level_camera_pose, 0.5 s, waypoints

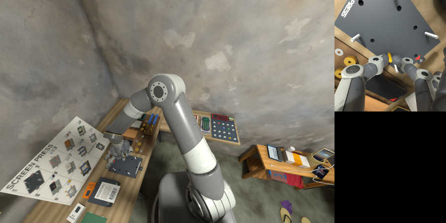R -301 783 295, -8 100 -5, -89 -10 -45, 4, tips 0 -15 176, 30 110 168, 0 13 178, -30 112 168. Base. Camera 832, 0 74 67, 100 0 0
R425696324492600495411490455004t500500500i500500500m500500500r500500500 B500500500

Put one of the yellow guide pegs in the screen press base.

R425696324492600495411490455014t500494500m500506500
